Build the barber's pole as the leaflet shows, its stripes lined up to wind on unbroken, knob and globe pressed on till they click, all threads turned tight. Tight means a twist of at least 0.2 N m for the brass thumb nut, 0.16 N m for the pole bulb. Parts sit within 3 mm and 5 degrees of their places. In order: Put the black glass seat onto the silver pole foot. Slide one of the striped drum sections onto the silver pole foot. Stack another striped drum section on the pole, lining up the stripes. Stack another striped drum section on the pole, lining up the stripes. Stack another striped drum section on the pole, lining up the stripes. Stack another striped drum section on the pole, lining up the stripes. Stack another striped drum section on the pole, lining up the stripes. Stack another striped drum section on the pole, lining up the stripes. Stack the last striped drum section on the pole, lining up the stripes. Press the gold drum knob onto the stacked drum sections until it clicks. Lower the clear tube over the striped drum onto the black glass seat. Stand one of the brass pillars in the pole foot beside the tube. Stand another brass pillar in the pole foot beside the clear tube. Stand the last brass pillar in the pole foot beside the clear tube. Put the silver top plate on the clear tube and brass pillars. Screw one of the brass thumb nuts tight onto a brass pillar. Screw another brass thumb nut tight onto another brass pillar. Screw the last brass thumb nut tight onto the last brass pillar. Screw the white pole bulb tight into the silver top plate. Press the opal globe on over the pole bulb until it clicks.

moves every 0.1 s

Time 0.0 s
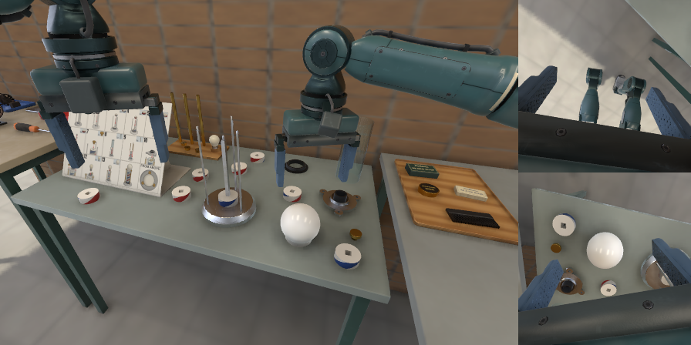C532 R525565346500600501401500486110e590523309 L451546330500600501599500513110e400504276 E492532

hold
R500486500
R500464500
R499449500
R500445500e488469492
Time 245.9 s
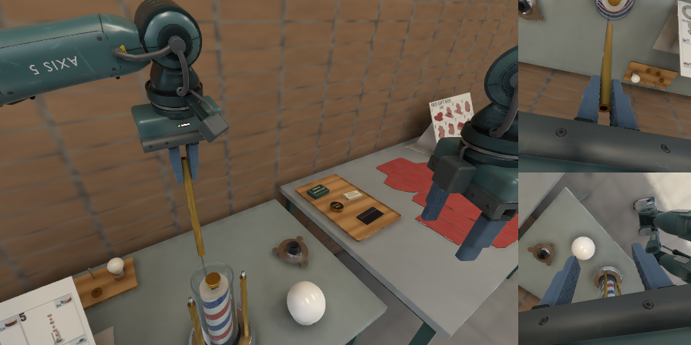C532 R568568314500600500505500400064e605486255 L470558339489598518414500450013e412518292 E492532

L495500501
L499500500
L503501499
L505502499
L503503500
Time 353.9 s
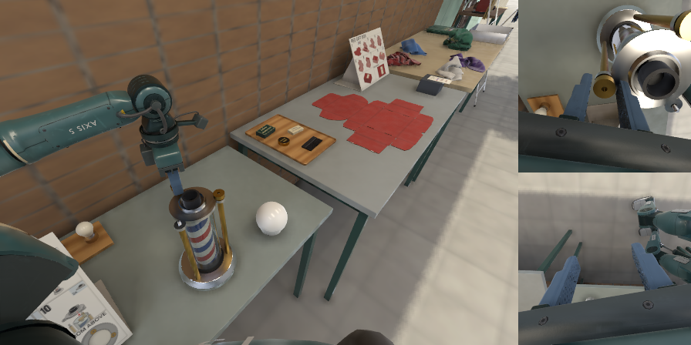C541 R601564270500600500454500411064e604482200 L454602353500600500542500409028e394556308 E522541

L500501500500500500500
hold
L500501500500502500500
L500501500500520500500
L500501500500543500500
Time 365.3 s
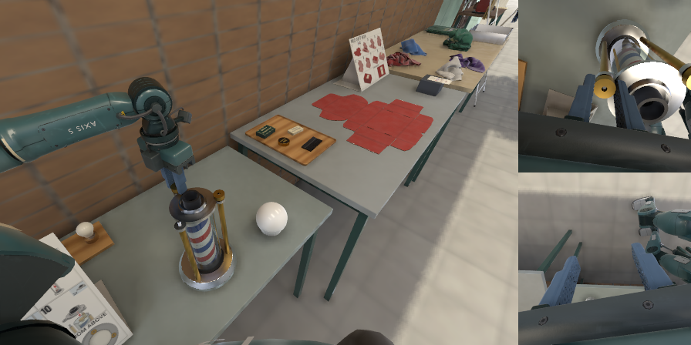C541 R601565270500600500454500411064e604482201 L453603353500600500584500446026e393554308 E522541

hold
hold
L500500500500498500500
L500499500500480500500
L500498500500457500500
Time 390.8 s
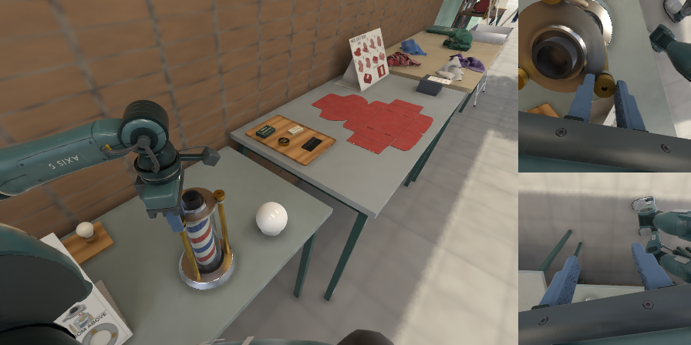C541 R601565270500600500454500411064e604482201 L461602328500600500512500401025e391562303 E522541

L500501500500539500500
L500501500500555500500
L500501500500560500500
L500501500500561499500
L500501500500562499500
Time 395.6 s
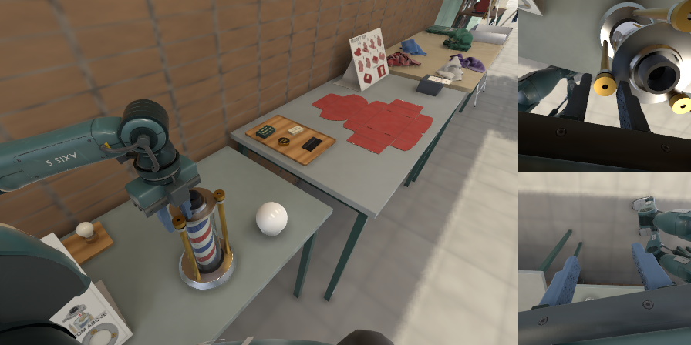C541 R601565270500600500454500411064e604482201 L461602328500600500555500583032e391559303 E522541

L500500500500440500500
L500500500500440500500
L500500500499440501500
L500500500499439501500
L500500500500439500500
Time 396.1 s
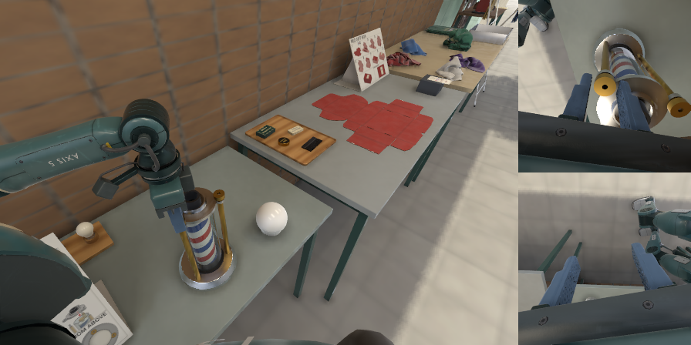C541 R601565270500600500454500411064e604482200 L461602328500600499451500587032e391561303 E522541

L500500500500440500500
L500500500500440501500
L500500500500440501500
L500500500500440501500
L500500500500439500500
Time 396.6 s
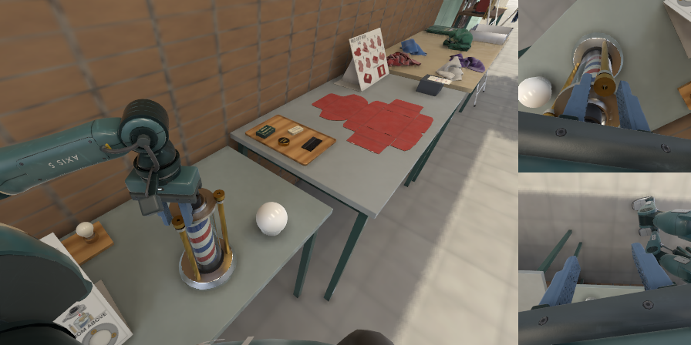C541 R601565270500600500454500411064e604482201 L461602328500600500400500496032e391562303 E522541

L500500500500439500500
L500500500500439501500
L501500500499440501500
L500500500500440500500
L500500500500439500500e499500499
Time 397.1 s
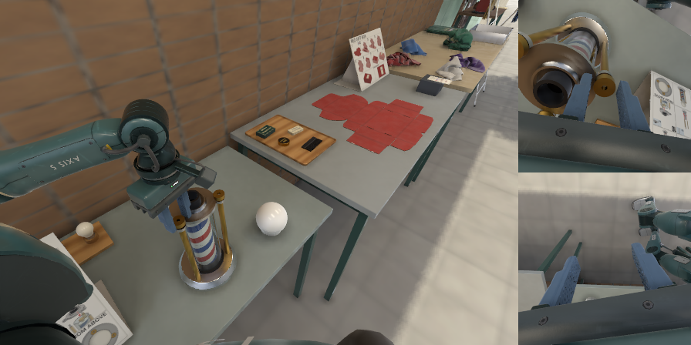C541 R601565270500600500454500411064e604482200 L461602327500600500458500409032e392563303 E522541

L500500500500440501500
L500501500499451501500
L500503501500474500500
L500503500500492500490
hold
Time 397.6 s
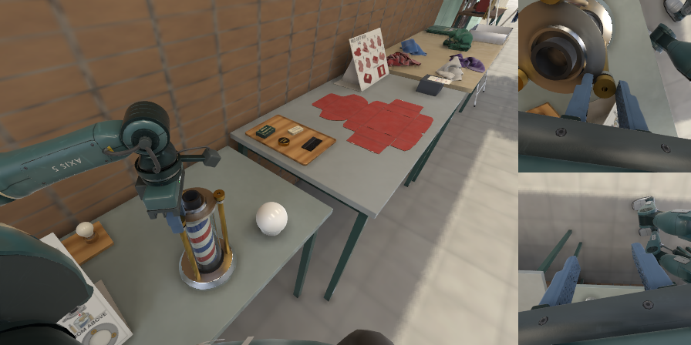C541 R601565270500600500454500411064e604482201 L461603328500600500514500401025e392564303 E522541

L500501500
hold
L500501500500511500500
L500501500500534499500
L500501500500553499500
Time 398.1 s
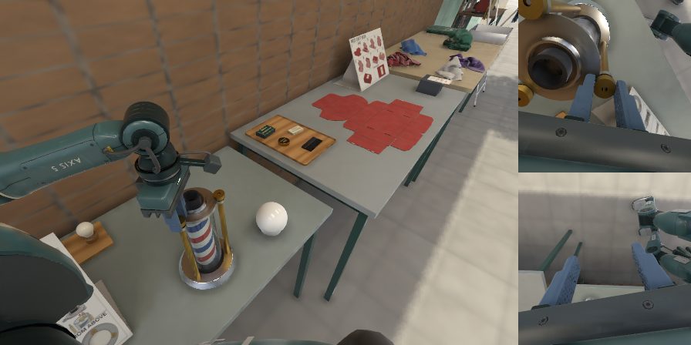C541 R601565270500600500454500411064e604482201 L461603328500600500482500402025e392564303 E522541

L500501500500560500500
L500501500500553500500
L500501500500538500500
L500501500500526499500
L500501500500521499500
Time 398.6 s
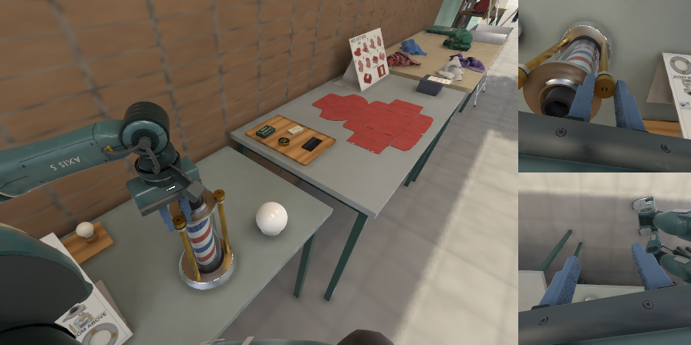C541 R601565270500600500454500411064e604482201 L461603328500600500420500440025e391562303 E522541

L500501500500520500500
L500501500500520500500
L500501500500527500500
L500501500500542500500
L500501500500555499500
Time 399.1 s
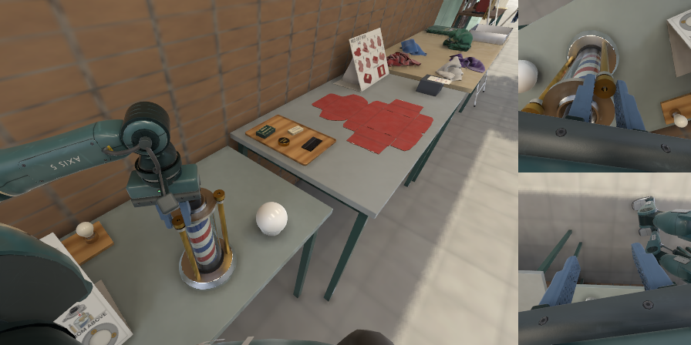C541 R601565270500600500454500411064e604482201 L461603328500600500400500493025e391562303 E522541

L500501500500560499500
L500501500500560499500
L501501500500561499500
L501501500500554499500
L501501500500538499500
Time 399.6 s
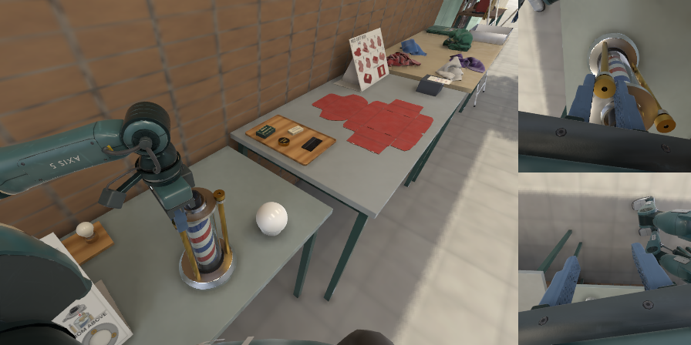C541 R601565270500600500454500411064e604482201 L461603328499600500442500582025e391561303 E522541

L501501500500525499500
L501501500500521499500
L501501500500520499500
L501501500500520499500
L501501500500527499500
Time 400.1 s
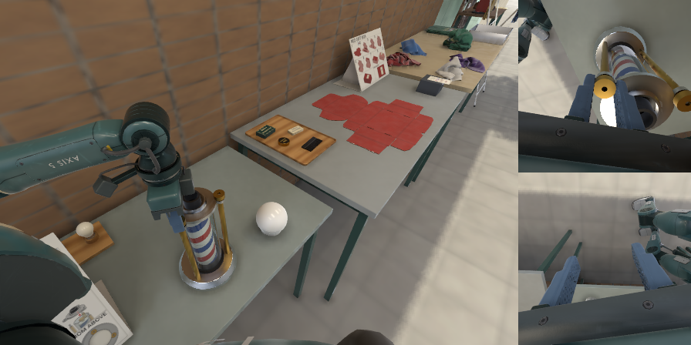C541 R601565270500600500454500411064e604482201 L461603328500600500478500598025e391561303 E522541

L501501500500543499500
L501501500500555499500
L501501500500559499500
L501501500500560499500
L501501500500561499500
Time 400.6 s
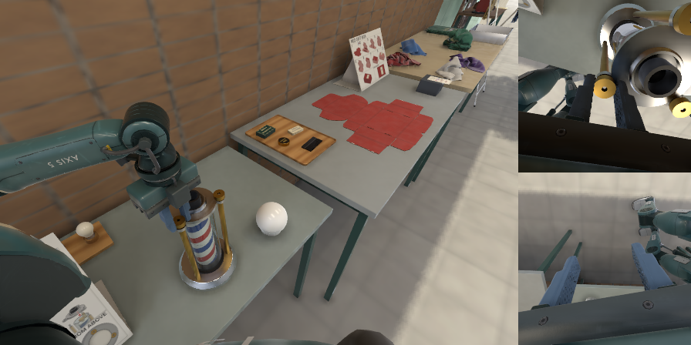C541 R601565270500600500454500411064e604482201 L461603328500600500571500571025e391560303 E522541

L501501500500560499500
L501501500500560499500
L501501499500561499500
L501501499500560499500
L500501499500561499500
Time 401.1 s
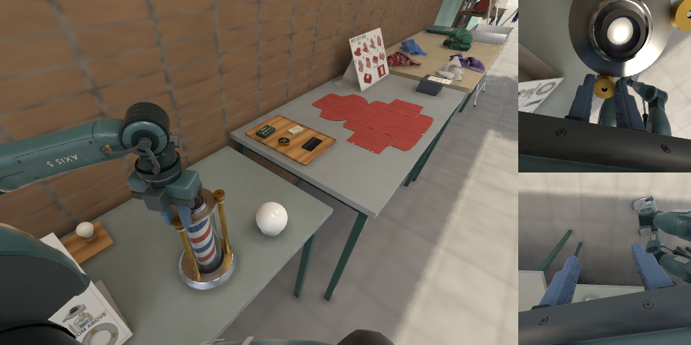C541 R601565270500600500454500411064e604482200 L461603328500600500595500469025e391559303 E522541

L500501499500560499500
L500501499500549500500
L500501500499526500500
L500501500499508500500
L500501500500501500500
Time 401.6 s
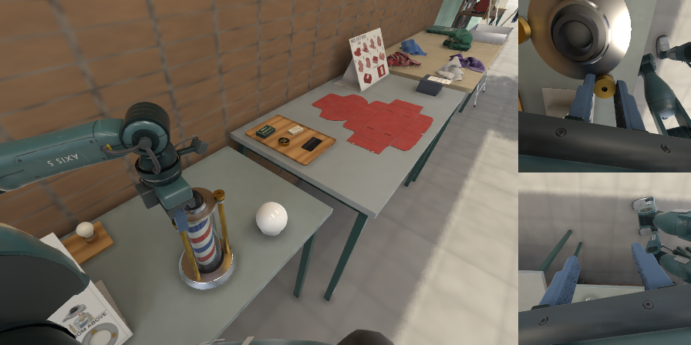C541 R601565270500600500454500411064e604482201 L461603328500600500564500423025e391559303 E522541

hold
hold
L500501500500499500507
hold
hold
L500500500500500500500
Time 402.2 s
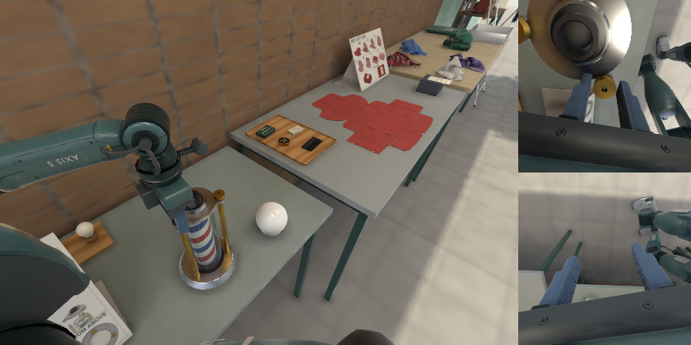C541 R601565270500600500454500411064e604482200 L461603328500600500564500423032e391559303 E522541

L500498500500489500500
L500496500500466500500
L500496500500447500500
L500498500500441500500e500498500
L500500500500440501500
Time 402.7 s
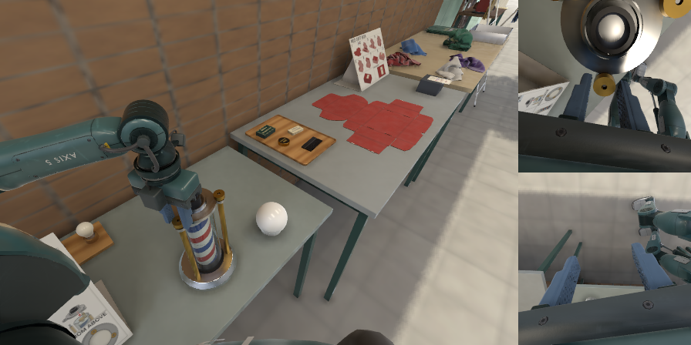C541 R601565270500600500454500411064e604482201 L461602328500600500597500477032e390558303 E522541

L500500500500439501500
L500500500500439500500
L500500500500440500500
L500500500499440500500
L500500500499439500500
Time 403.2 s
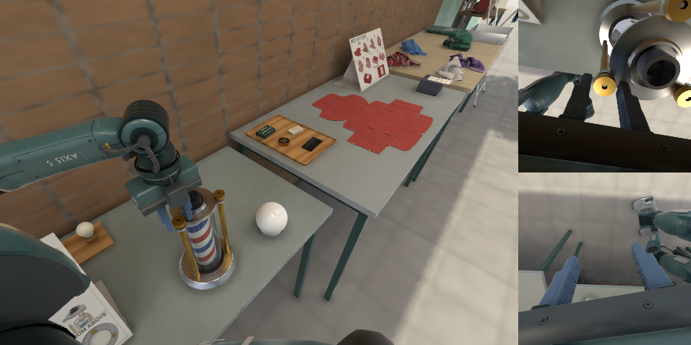C541 R601565270500600500454500411064e604482201 L461602328500600500565500576032e391559303 E522541

L500500500500439500500
L500500500500440501500
L500500500500440501500
L500500500500439501500
L500500500500439500500
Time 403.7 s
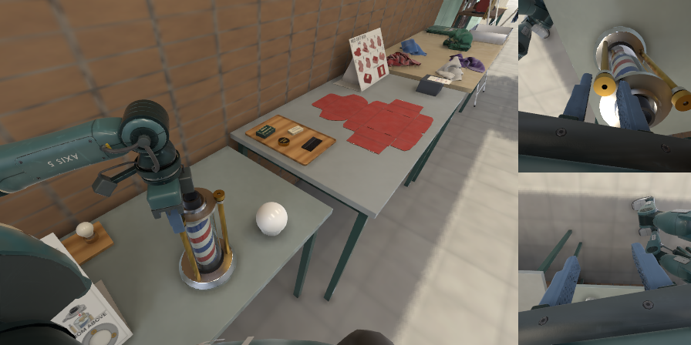C541 R601565270500600500454500411064e604482201 L461602328500600500461500592032e391560303 E522541

L500500500500440500500
L500500500500440501500
L500500500500440501500
L500500500500439500500e500499500
L500500500500439500500
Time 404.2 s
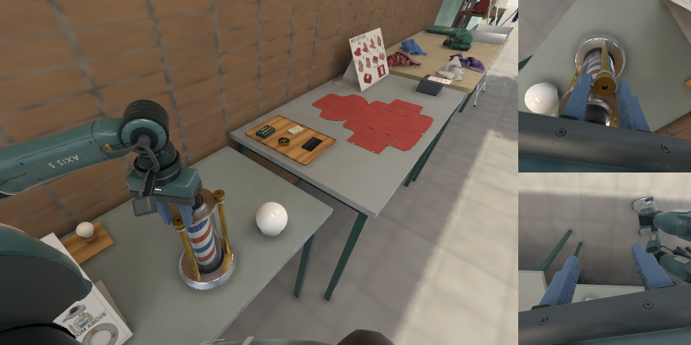C541 R601565270500600500454500411064e604482200 L461602328500600500400500507032e391561303 E522541

L500500500500439501500
L500500500499440501500
L500500500500440500500
L500500500500440500500
L500500500500440500500
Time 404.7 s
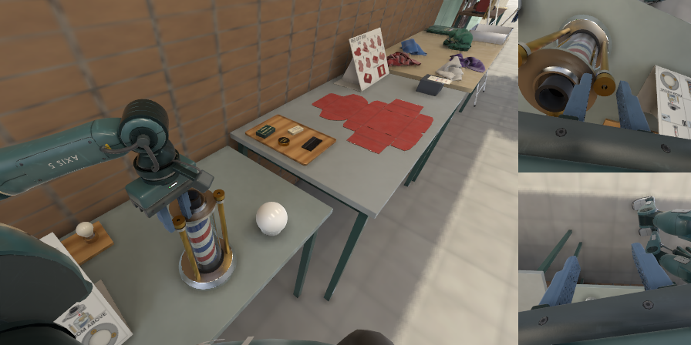C541 R601564270500600500454500411064e604482200 L461602328500600500449500414032e391562303 E522541

L500500500500439500500
L500501500500450501500
L500503500499474501500
L500504500499492500491
hold
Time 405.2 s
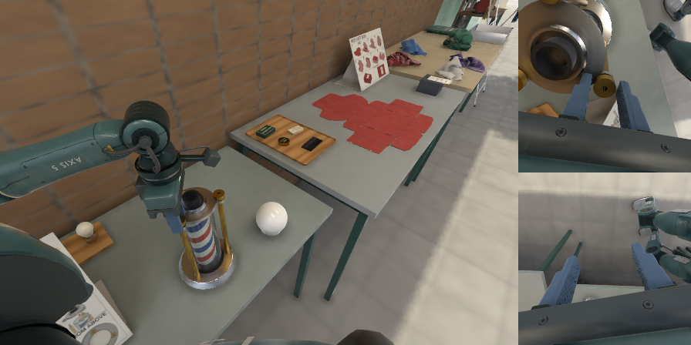C541 R601564270500600500454500411064e604482200 L461603328500600500514500401030e392563303 E522541

hold
hold
L500500500500512500500
L500500500501535500500
L500500500501553499500
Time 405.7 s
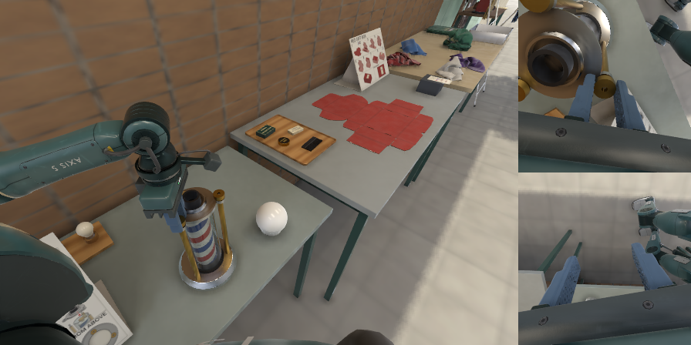C541 R601564270500600500454500411064e604482200 L461603328500600500492500400025e392563303 E522541

L500500500500559499500
L500500500500560500500
L500500500500561500500
L500500500500561499500
L500500500500561499500
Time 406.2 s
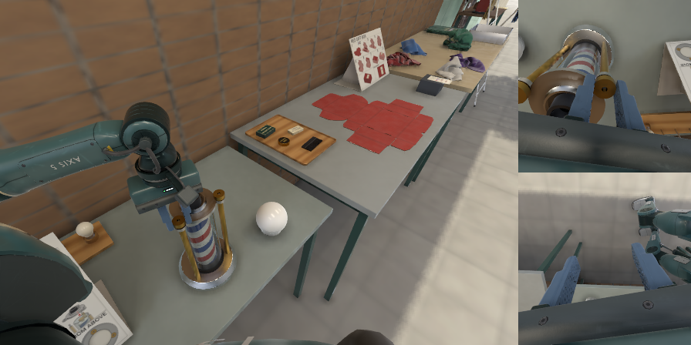C541 R601564270500600500454500411064e604482200 L461603328500600500408500461025e391562303 E522541

L500500500501560499500
L500500500501560499500
L500500500500561499500
L501500500500560500500
L501500500500561499500
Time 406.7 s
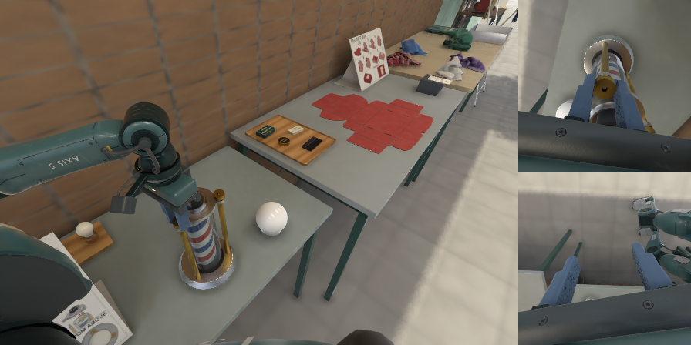C541 R601564270500600500454500411064e604482200 L461603328500600500423500564025e391561303 E522541

L501500500500561499500
L501500500500561499500
L501500500500560499500
L501500500500560499500
L501500500500561499500
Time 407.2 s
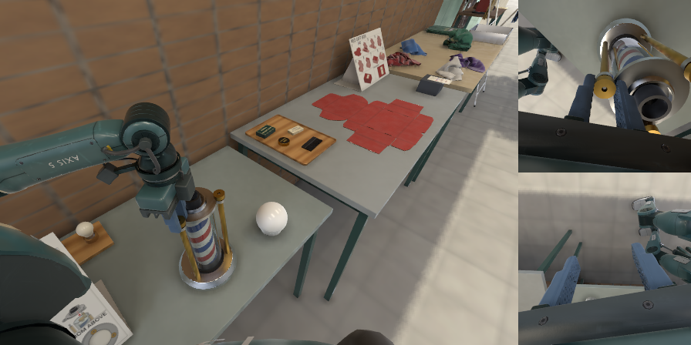C541 R601564270500600500454500411064e604482200 L461603328500600500523500597025e391560303 E522541

L501500500500561499500
L501500500500561499500
L501500500500560499500
L501500500500560499500
L501500500500560499500
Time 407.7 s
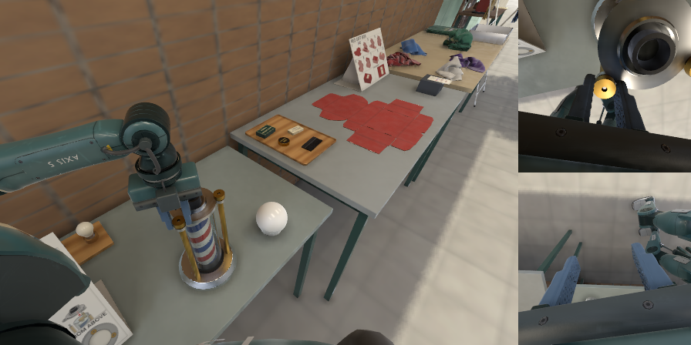C541 R601564270500600500454500411064e604482200 L461603328500600500597500523025e391559303 E522541

L500500500500560499500e499494500
L500500500500561499500
L500500500500561499500
L500500500500549499500
L500500500500526500500
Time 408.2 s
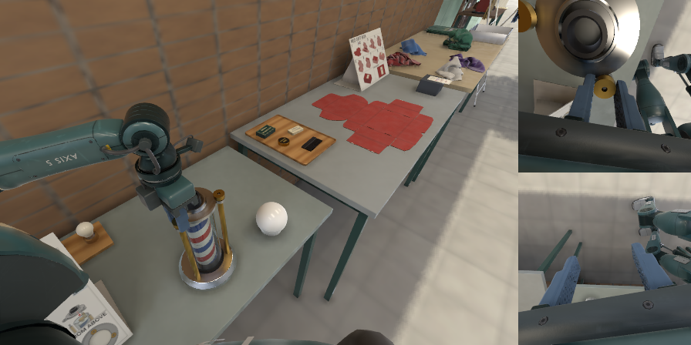C541 R601565270500600500454500411064e604482201 L461603328500600500569500428025e390557303 E522541

L500500500500508500500
hold
hold
L500500500500500500507
hold
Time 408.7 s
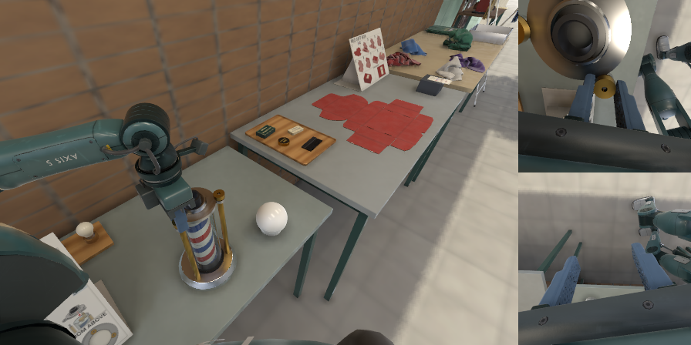C541 R601565270500600500454500411064e604482201 L461603328500600500564500423029e390558303 E522541

hold
hold
L500499500500488500500
L500497500500465500500
L500496500500447500500
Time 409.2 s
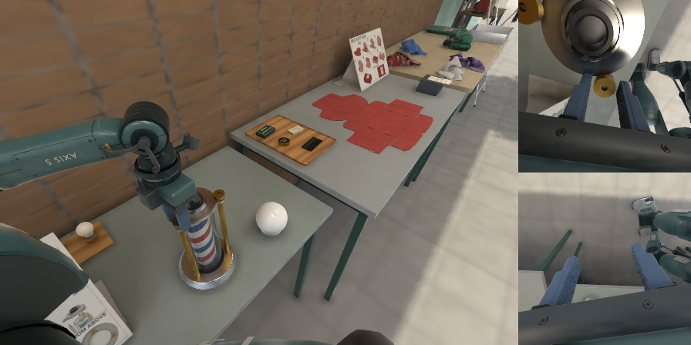C541 R601565270500600500454500411064e604482201 L461602328500600500585500448032e390558303 E522541

L500498500500440500500
L500499500499438501500
L500500500499439501500
L500500500500439500500
L500500500500438500500
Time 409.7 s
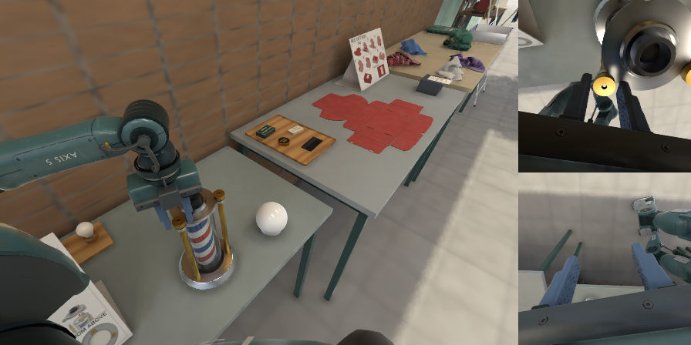C541 R601565270500600500454500411064e604482200 L461602328500600500584500554032e391558303 E522541

L500500500500438501500
L500500500500439501500
L500500500500439500500
L500500500500439500500
L500500500500438500500
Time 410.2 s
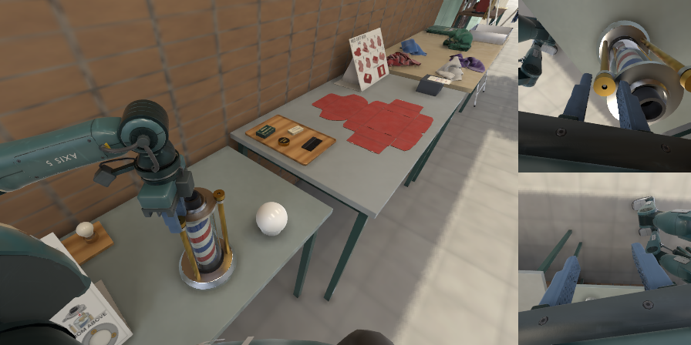C541 R601565270500600500454500411064e604482201 L461602328500600500489500599032e391559303 E522541

L501500500500438501500
L500500500500438501500
L500500500500439500500
L500501500500450500500
L500503500500473500500
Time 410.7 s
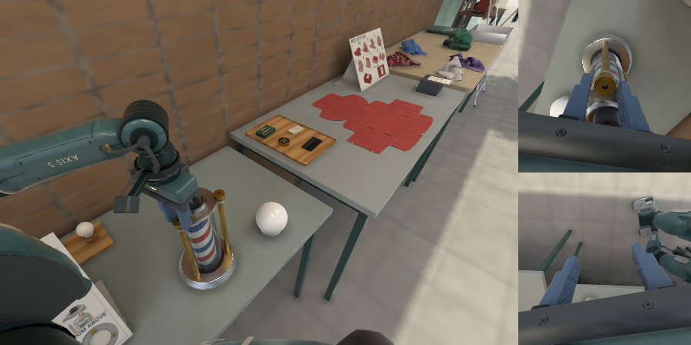C541 R601565270500600500454500411064e604482201 L461602328500600500410500544032e391561303 E522541

L500504500500492500490
hold
hold
hold
L500500499500512500500
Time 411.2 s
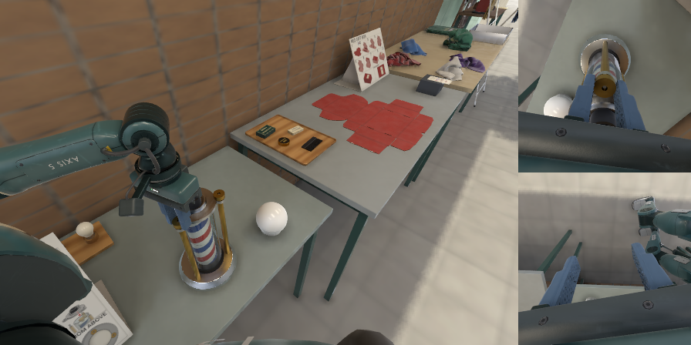C541 R601565270500600500454500411064e604482200 L461603328500600500410500543025e391561303 E522541

L500500499500535500500
L500500499500553500500
L500500500500561500500
L500500500500562500500
L500500500500561500500
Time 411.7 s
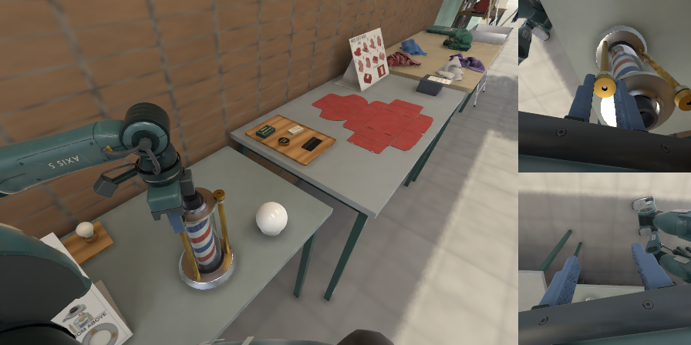C541 R601565270500600500454500411064e604482201 L461603328500600500486500599025e391560303 E522541

L500500500500562499500
L500500500500562499500
L500500500500561500500e499495501
L500500500500561500500
L500500500500561499500
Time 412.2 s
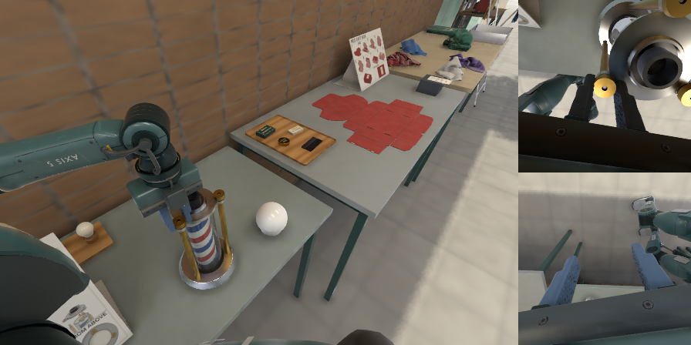C541 R601565270500600500454500411064e604482201 L461603328500600500583500556025e391558303 E522541

L500500500500561499500
L500500500500562499500
L500500500500563500500
L500500500500495500500
hold
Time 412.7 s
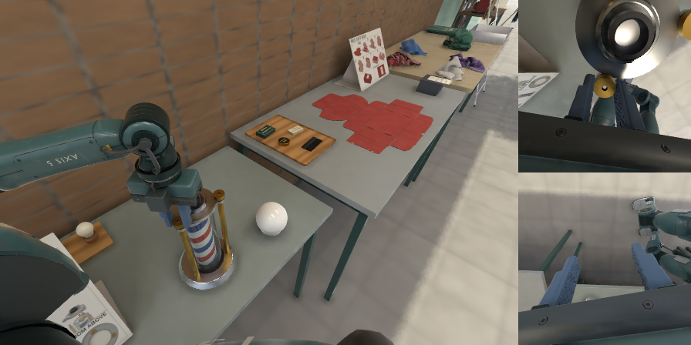C541 R601565270500600500454500411064e604482201 L461603328500600500600500503025e390558303 E522541

hold
hold
hold
L500500500500508500493
L500500500500517500500
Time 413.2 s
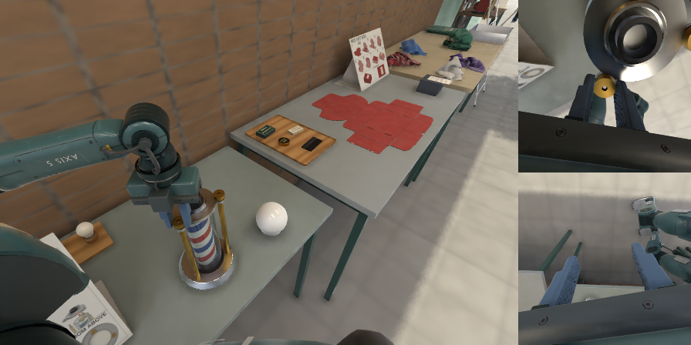C541 R601565270500600500454500411064e604482201 L461603328500600500600500501024e390558303 E522541

L500500500500521499500
L500500500500520499500
L500500500500512500500
L500500500500505500500
hold
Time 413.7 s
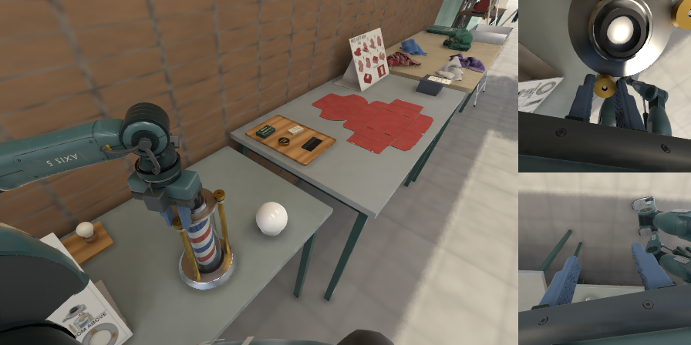C541 R601565270500600500454500411064e604482201 L461603328500600500598500479024e390558303 E522541

hold
L500500500500504500500
L500500500500508500500
L500500500500510500500
L500500500500509500500
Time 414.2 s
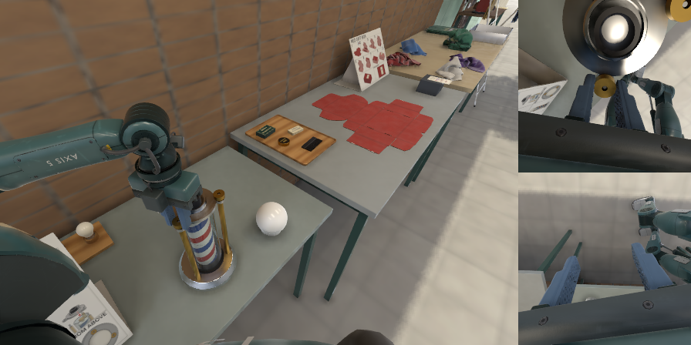C541 R601565270500600500454500411064e604482201 L461603328500600500595500469024e390558303 E522541

L500500500500506500500
hold
hold
L500500500500501500510
L500500500500501500507
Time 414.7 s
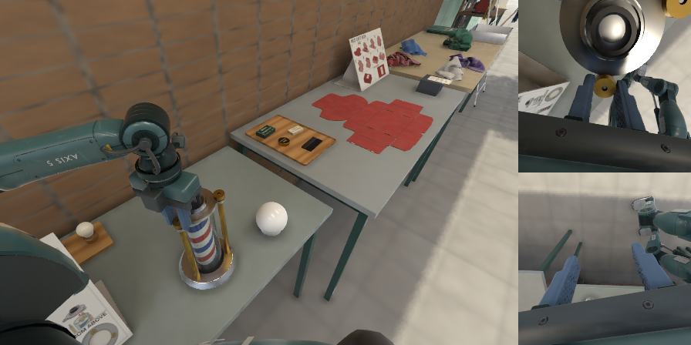C541 R601565270500600500454500411064e604482201 L461603328500600500594500466029e390558303 E522541

hold
hold
L500497500
L500483500
L500471500
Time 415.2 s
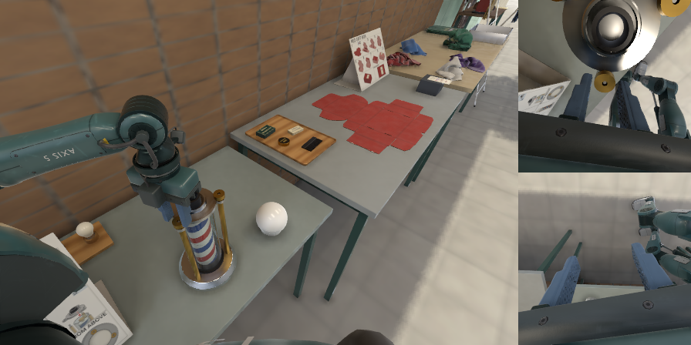C541 R601565270500600500454500411064e604482200 L461598328500600500594500466031e391557304 E522541

L500477500
L500491500
hold
hold
L493500503500488500533
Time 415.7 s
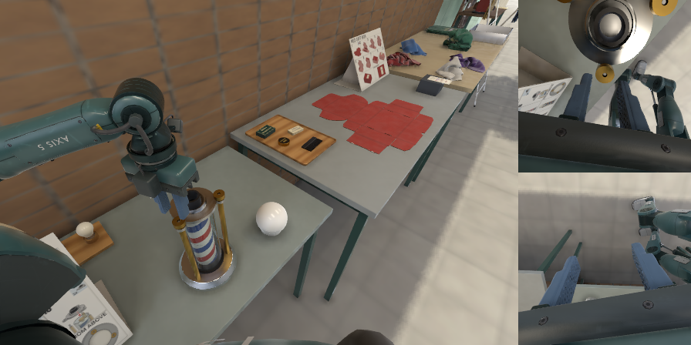C541 R601565270500600500454500411064e604482201 L461594328500600500594500467031e391556305 E522541

L485500506500475500500
L476501509500462500500
L470501511500452500500
L468500512500448500500
L468500512500447500500
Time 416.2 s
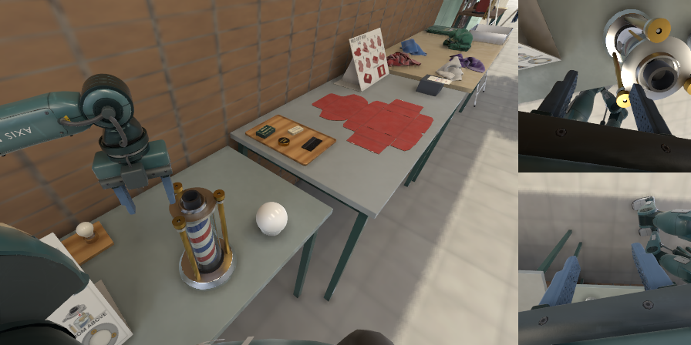C541 R601565270500600500454500411064e604482201 L447595333501600500590500543064e383547295 E522541

L468501512500447501500
L468502512500447501500
L469504512500448500500
L470506512500448500500
L470509511499448501500
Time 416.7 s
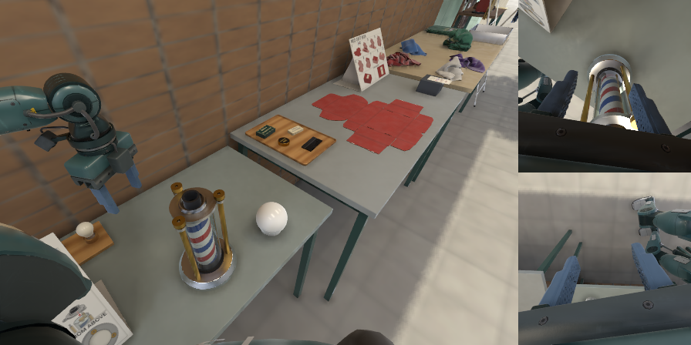C541 R601565270500600500454500411064e604482201 L430597339501600500515500599064e378536286 E522541

L471511511500448501500
L472513511500447501500
L473514510500448500500e498497494
L474517509500447500500
L475519510500447500500
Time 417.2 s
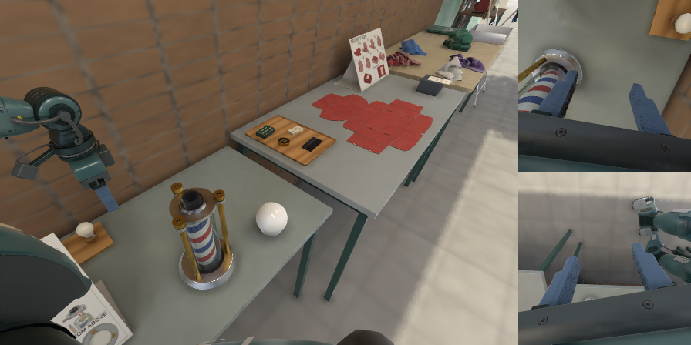C541 R601565270500600500454500411064e604482201 L415605345501600500427501568064e377533282 E522541

L475521509500448501500
L475522510500448501500
L476522509500448501500
L476522509500448500500
L476522509500448500500
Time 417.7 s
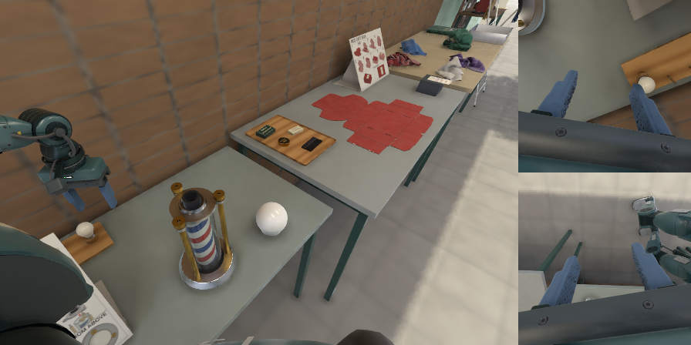C541 R601565270500600500454500411064e604482201 L402616350501600500402501479064e378534284 E522541

L475522510500447501500
L475522510500448501500
L475523509500447500500
L475522509500448500500
L475522509500447501500
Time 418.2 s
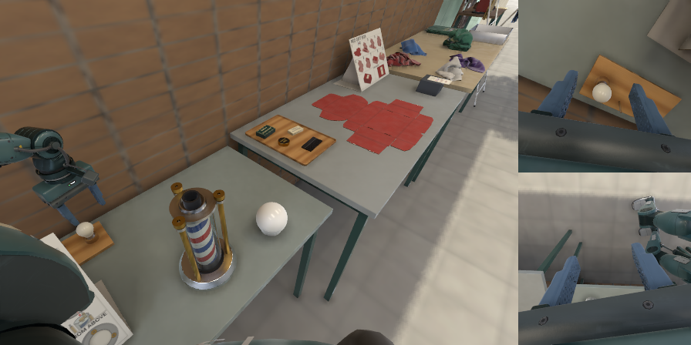C541 R601565270500600500454500411064e604482201 L389628355501600500462500408064e379540287 E522541

L476522510500448501500
L476522510500448500500
L475522509500447500500
L476521509500450501500
L481517508500460501500
